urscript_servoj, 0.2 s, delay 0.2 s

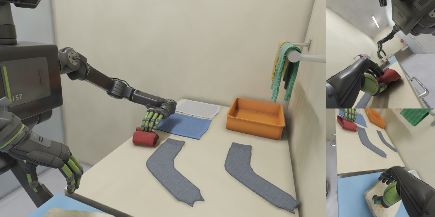R joints 111 70 -112 123 -90 47 -172, 424 -212 945, 1 0 -100, 70 71 1, 48, tips 15 15 124, 21 78 126, 4 78 125, -13 79 121, -27 81 109. L joints 19 56 -21 72 145 -94 -99, 389 298 860, 0 -76 -65, 2 65 -76, 22, tips 15 -28 124, 21 -63 127, 4 -66 126, -13 -64 122, -29 -67 110. Torso joints 370. Base. Camera 800 -518 1293, -36 87 -34, 91 40 5
servoj([1.9363, 1.2263, -1.9530, 2.1420, -1.5746, 0.8234, -3.0090]) # right
rq_move(127) # right
set_thumb([0.015, 0.015, 0.124]) # right
set_index([0.021, 0.078, 0.126]) # right
set_middle([0.004, 0.078, 0.125]) # right
set_ring([-0.013, 0.079, 0.121]) # right
set_little([-0.027, 0.081, 0.109]) # right
servoj([0.3359, 0.9736, -0.3720, 1.2544, 2.5259, -1.6368, -1.7302]) # left
rq_move(197) # left
set_thumb([0.015, -0.028, 0.124]) # left
set_index([0.021, -0.063, 0.127]) # left
set_middle([0.004, -0.066, 0.126]) # left
set_ring([-0.013, -0.064, 0.122]) # left
set_little([-0.029, -0.067, 0.110]) # left
set_torso([0.370])
set_base([0.000, 0.000, 0.0000])

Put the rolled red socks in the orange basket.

set_index([0.021, 0.078, 0.125]) # right
set_middle([0.004, 0.079, 0.125]) # right
set_little([-0.028, 0.081, 0.109]) # right
servoj([0.3300, 0.9792, -0.3655, 1.2819, 2.5310, -1.6194, -1.7148]) # left
rq_move(175) # left
set_thumb([0.015, -0.024, 0.125]) # left
set_index([0.021, -0.070, 0.126]) # left
set_middle([0.004, -0.069, 0.126]) # left
set_ring([-0.012, -0.070, 0.121]) # left
set_little([-0.028, -0.072, 0.109]) # left
set_base([0.000, 0.000, -0.0002])
